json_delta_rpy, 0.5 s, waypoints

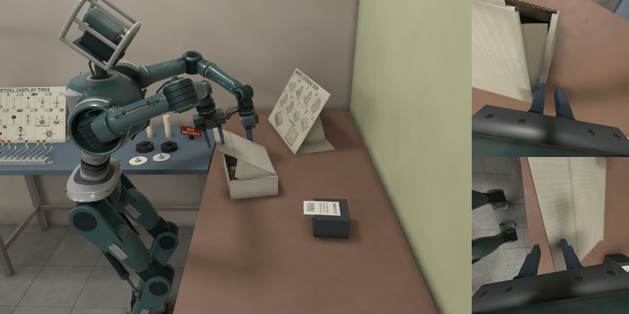R 401 -25 196, 18 1 -98, 98 10 18, 40. L 541 171 98, 9 -10 -99, -8 99 -11, 18. Base. Camera 438 -1432 872, 2 88 -47, 100 -5 -4

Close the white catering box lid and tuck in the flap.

{"right": {"position": {"x": -7.2, "y": -1.8, "z": -12.0}, "rotation": {"roll": -0.1, "pitch": 0.2, "yaw": 0.0}}, "left": {"position": {"x": 1.1, "y": -6.5, "z": -26.1}, "rotation": {"roll": 0.1, "pitch": 1.3, "yaw": 0.0}}, "base": {"forward": -0.1, "left": 0.1, "turn_left": 0.0}}
